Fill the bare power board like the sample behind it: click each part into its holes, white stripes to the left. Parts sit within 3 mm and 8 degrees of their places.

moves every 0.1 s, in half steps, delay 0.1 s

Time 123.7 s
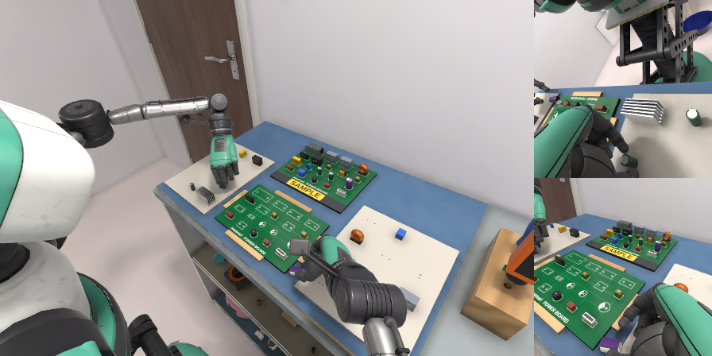C541 R506622325446580525543501590014t515526624i515568625m506544573r490540566l479539559e516576208 L455626401500600500497500600010t515471625i515436625m506456574r490460566l479461560e380570398

R496502503501498503500t501507499i501493499m500500498r500500498l500500498
Rt500499500i499500500m500500501r500501500l500500501
Ri499502500m500500501r500500501l500500501
hold
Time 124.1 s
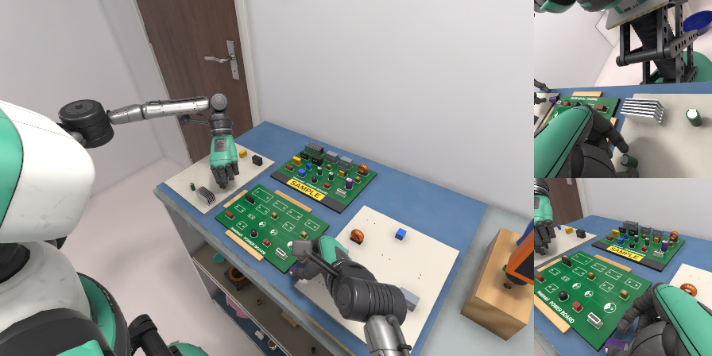C541 R505622326444579525541501591010t516529624i516565625m506543573r490540565l479539559e517576208 L454626401500600500497500600010t515471625i515436625m506456574r490460566l479461560e380570398

R499504497
R497510496501502498500
R496518498
R498524499
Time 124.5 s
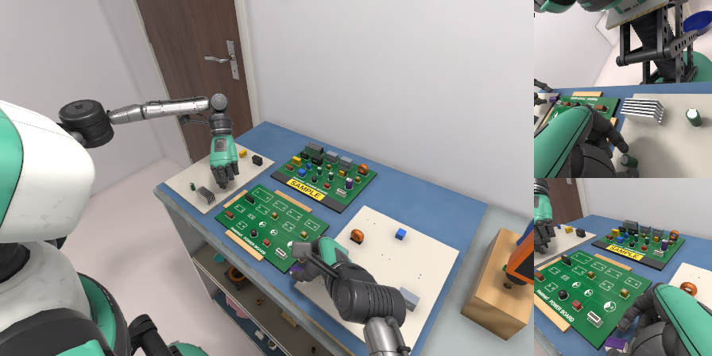C541 R505624326445580525542500591015t515526624i515567625m506543575r491540566l479539560e516576208 L455626401500600500497500600010t515471625i515436625m506456574r490460566l479461560e380570398

R500522500
R500516500
R500510500
R500506500
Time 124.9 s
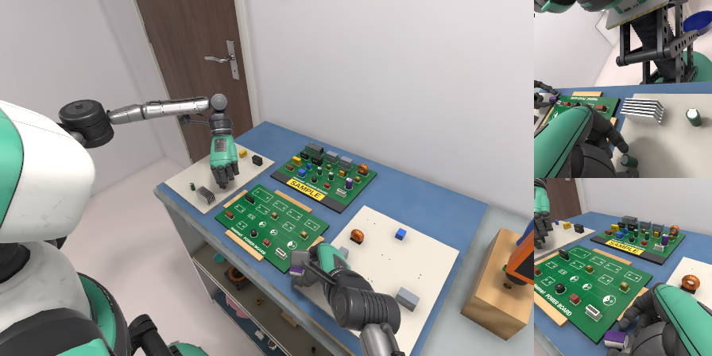C541 R505628326445580525542500591015t515526624i515567625m506543575r491540566l479539560e517576208 L455626401500600500497500600010t515471625i515436625m506456574r490460566l479461560e380570398

hold
hold
hold
Rt500505500i500496500
hold
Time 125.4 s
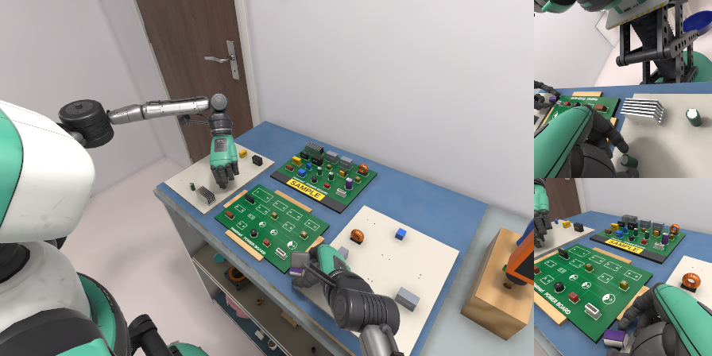C541 R505629326445580525542500591014t515526624i515567625m506543575r491540566l479539560e517576209 L454626401500600500497500600010t515471625i515436625m506456574r490460566l479461560e380570398

Rt500505500i500496500
Rt500504500i500495500
Rt500504500
Rt500504500i501495500
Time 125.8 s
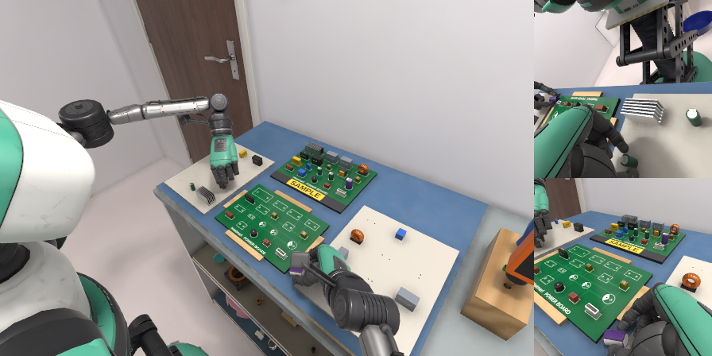C541 R505629326445580525542500591007t515531625i515562626m506543574r491540566l479539560e517576209 L454626401500600500497500600010t515471625i515436625m506456574r490460566l479461560e380570398

Rt500503499i501497499m500500499r500500499
Rt500508497i501492497m500500497r500500497l500500498
R498494499t501513495i502488495l500500497
R498486499m500500497r500500497l501500497
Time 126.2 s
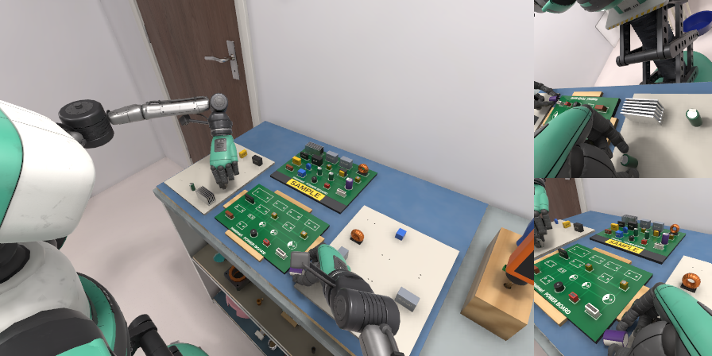C541 R505628326445580525542500591005t515532624i516561625m506543572r491540564l479539558e517576208 L455626401500600500497500600010t515471625i515436625m506456574r490460566l479461560e380570398

R500474500i502488496m500500497r500500497l501500497
R500466500m500500497
R500466500m500500497r499500497l500500498
R500470500m500500497r499500497l500500498
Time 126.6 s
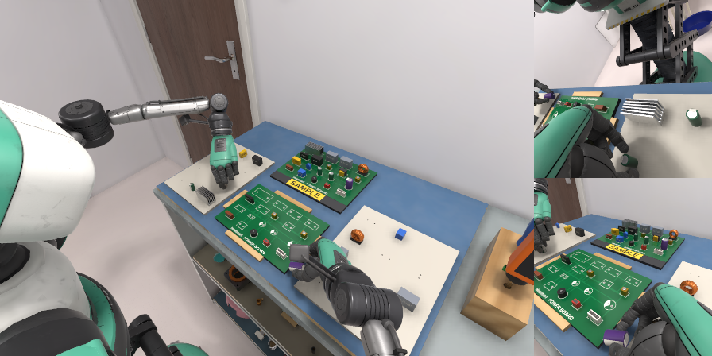C541 R505622326445580525542500591005t515533624i516561625m506544569r491540561l479539555e516576208 L454626401500600500497500600010t515471625i515436625m506456574r490460566l479461560e380570398

R501482498
Rt502512497m500500497r500501497l500501498
R500498500
Rm500500497l500501498
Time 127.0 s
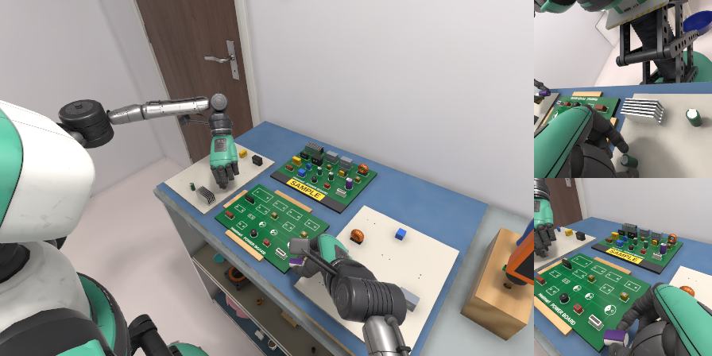C541 R505620326445580525542500591005t515533624i516561625m506544566r490541558l479540553e516576207 L455626401500600500497500600010t515471625i515436625m506456574r490460566l479461560e380570398

hold
Rm500501498r500501499l500501499
R505492498498500495500
R516478499496502489500
R541470498489504472500r500501499l500501499
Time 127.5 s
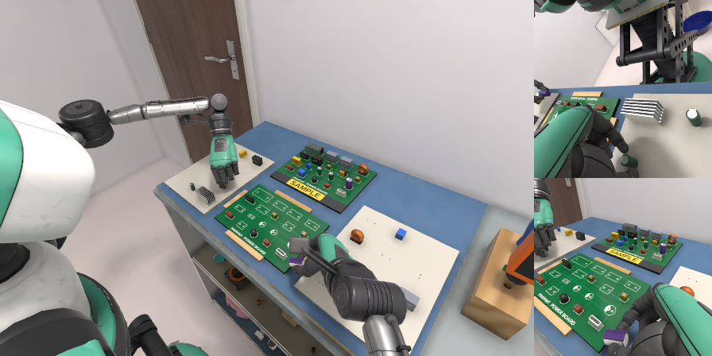C541 R506619325447581525542500591005t515533624i516561625m506545563r490542557l478541551e516575207 L455626401500600500497500600010t515471625i515436625m506456574r490460566l479461560e380570398

R578474497476506450500
R606484497469508433500e526472538
R617492498463510426500e529466546
R620498497463512423500e527468554
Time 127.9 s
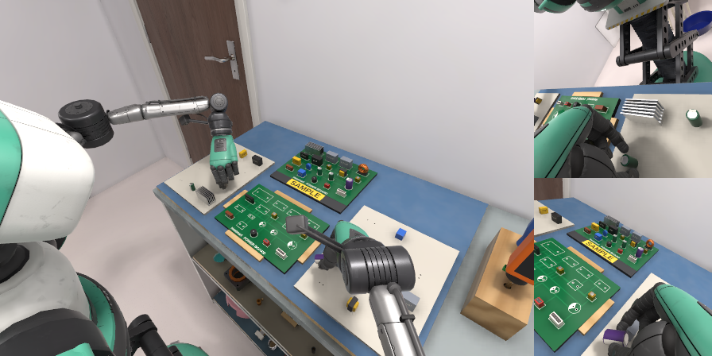C541 R524616324480597511546499589005t516533624i516561625m506545563r490542556l478542551e520571214 L454626401500600500497500600010t515471625i515436625m506456574r490460566l479461560e381570398

R620508497461512422500e527474563
R622516498460510424500e525478566
R619524499459510426500e524482572
R597532497466508438500
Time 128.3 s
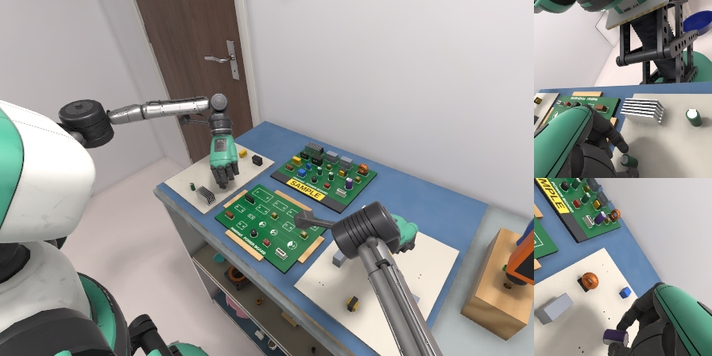C541 R551617323532593483552498585005t516533624i516561625m506545563r490542556l478542551e525566227 L455626401500600500497500600010t515471625i515436625m506456574r490460566l479461560e381570398

R564538498476504459500
R532532498487502478500
hold
hold
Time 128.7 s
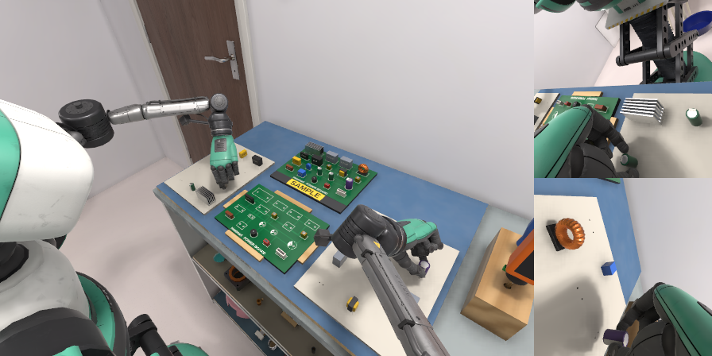C541 R564623322553578468554497584005t516533624i516561625m506545563r490542556l478542551e527567234 L455627401500600500497500600010t515471625i515436625m506456574r490460566l479461560e381570398

hold
R498502499
hold
R498502499
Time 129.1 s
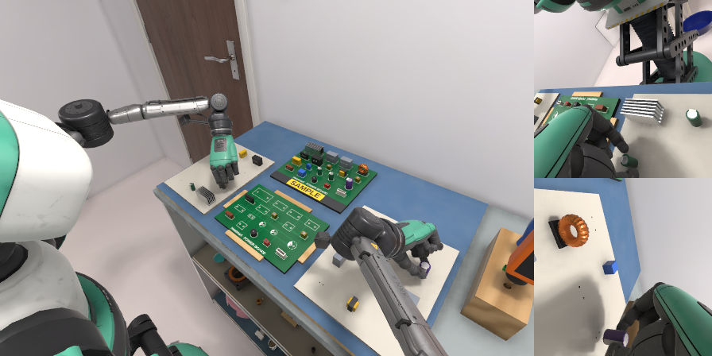C541 R564623322554578468554497584005t516533624i516561625m506545563r490542556l478542551e527567234 L454626401500600500497500600010t515471625i515436625m506456574r490460566l479461560e381570398

R498502499
hold
hold
hold
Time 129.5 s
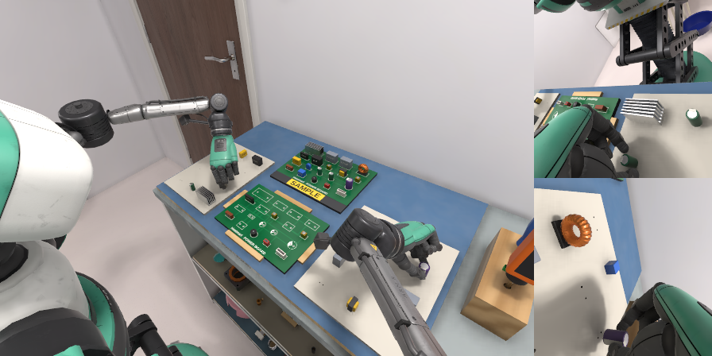C541 R564624322554578468554497584005t516533624i516561625m506545563r490542556l478542551e527567234 L455626401500600500497500600010t515471625i515436625m506456574r490460566l479461560e381570398

R500502500501500503500
R502504501
R502504501
R500504500
R498504499
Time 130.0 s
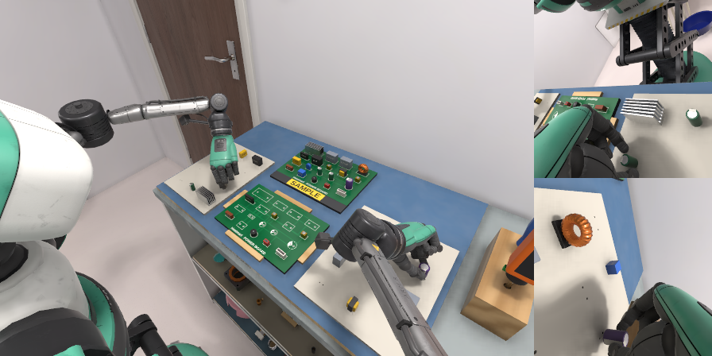C541 R564625322553579469554497584005t516533624i516561625m506545563r490542556l478542551e527567234 L455626401500600500497500600010t515471625i515436625m506456574r490460566l479461560e381570398

R498504499
R500504500
R500504500
hold
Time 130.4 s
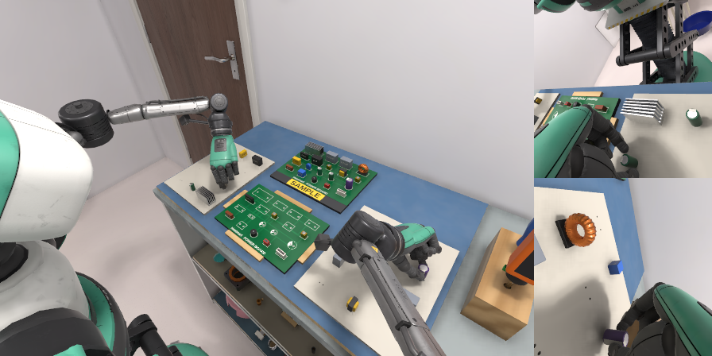C541 R564626322553579469554497584005t516533624i516561625m506545563r490542556l478542551e527567234 L455626401500600500497500600010t515471625i515436625m506456574r490460566l479461560e381570398

hold
R500500500
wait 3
R500498500
R500496500
hold
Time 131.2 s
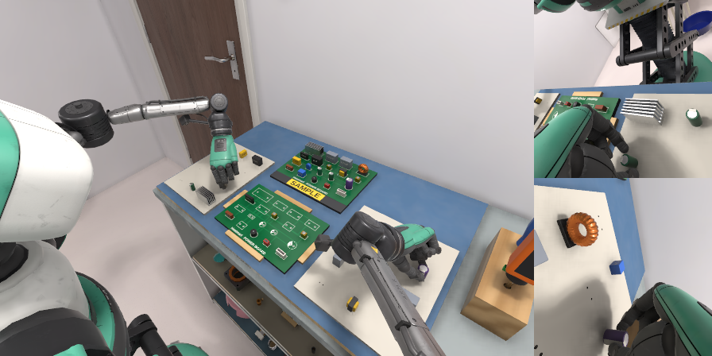C541 R564626322553579469554497584004t516534624i516560625m506545563r490542556l478542551e527567234 L455626401500600500497500600010t515471625i515436625m506456574r490460566l479461560e381570398

hold
hold
hold
hold
R499502497
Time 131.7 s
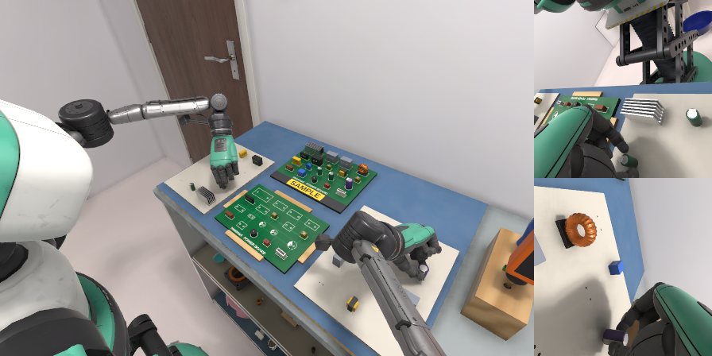C541 R564626322553579469554497584004t516533624i516560625m506545563r490542556l478542551e527567234 L455626401500600500497500600010t515471625i515436625m506456574r490460566l479461560e381570398

hold
hold
hold
R500498500t500505499i501495499
